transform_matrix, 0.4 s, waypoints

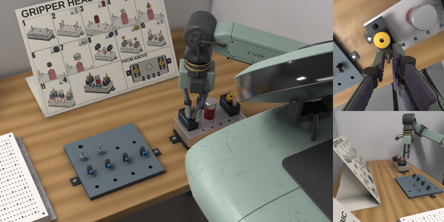R 593 -79 114, 0 0 -100, -50 -87 0, 11. Base. Camera -271 483 1070, 64 -36 -68, -47 -88 3
matrix: 0.865 -0.501 0.002 0.593 -0.501 -0.865 0.003 -0.079 0.000 -0.003 -1.000 0.114; gripper: 0.011
base: 0.000 0.000 0.000

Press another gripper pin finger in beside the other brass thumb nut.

matrix: 0.864 -0.503 0.005 0.595 -0.503 -0.864 0.002 -0.079 0.004 -0.004 -1.000 0.108; gripper: 0.000
